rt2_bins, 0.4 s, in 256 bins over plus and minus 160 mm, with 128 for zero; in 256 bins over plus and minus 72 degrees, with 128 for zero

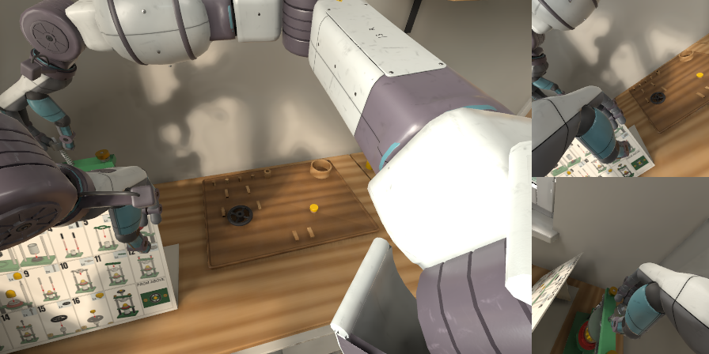R 839 -132 339, 2 3 -100, 79 61 3, 32, tips 21 32 153, 33 84 155, 9 84 154. L 498 -133 296, 0 0 -100, -76 65 0, 36, tips 22 -30 153, 33 -86 155, 9 -86 154. Base. Head -52 42. Camera 180 -66 639, 46 -59 -66, -79 -62 0

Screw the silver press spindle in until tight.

0 128 127 128 126 126 182 186 128 128 128 128 128 128 128 128 128 128 128 128 128 128 128 179 128 128 128 128 128 128 128 128 128 128 128 128 128 128
